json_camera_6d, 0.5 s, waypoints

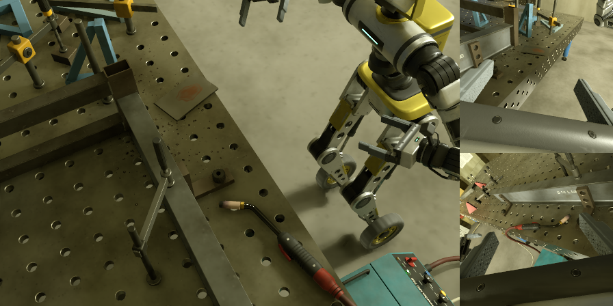R 85 -365 1403, -22 95 -24, -82 -5 57, 110. L 366 -52 1299, -77 -35 52, 62 -58 53, 110. Camera 1354, -6 -58 -81
{"right": {"position": [0.085, -0.365, 1.403], "rotation": [-0.527, -0.320, -0.787, -0.821, -0.046, 0.569], "gripper": 0.110}, "left": {"position": [0.366, -0.052, 1.299], "rotation": [-0.115, -0.736, -0.667, 0.622, -0.577, 0.530], "gripper": 0.110}}

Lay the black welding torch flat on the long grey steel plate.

{"right": {"position": [0.089, -0.324, 1.460], "rotation": [-0.528, -0.319, -0.787, -0.821, -0.046, 0.569], "gripper": 0.110}, "left": {"position": [0.370, -0.010, 1.357], "rotation": [-0.115, -0.736, -0.668, 0.622, -0.577, 0.529], "gripper": 0.110}}
